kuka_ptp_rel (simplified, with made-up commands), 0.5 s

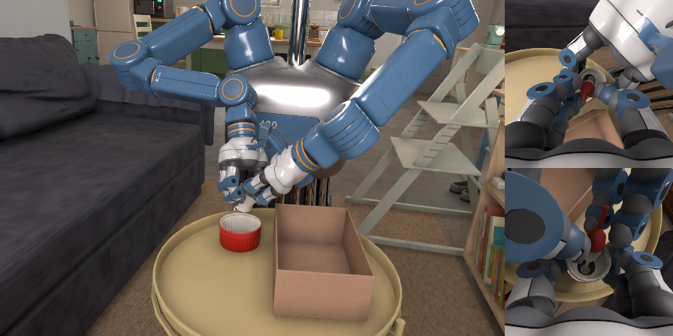R joints 53 100 56 122 28 -68 -53, 456 -31 611, 52 24 -82, 68 -70 22, 29, tips 0 -28 115, 15 26 117, -16 20 117. L joints 23 79 32 75 -13 55 -2, 476 -1 646, -34 -68 -65, -94 22 26, 12, tips 0 19 116, 16 -17 118, -15 -15 119. Torso joints 38. Camera 1154 114 941, -92 -18 -36, -21 98 5

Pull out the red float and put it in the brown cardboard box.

R: GRIP(13.4)
L: PTP_REL {A1 0.11, A2 -1.01, A3 0.22, A4 0.25, A5 0.27, A6 0.71, A7 0.17}
L: GRIP(0.0)
L: SET_thumb({thumb_x 0.0, thumb_y -4.1, thumb_z -2.7})
L: SET_index({index_x -0.6, index_y 4.0, index_z -2.0})
L: SET_middle({middle_x 0.1, middle_y -0.8, middle_z -3.8})
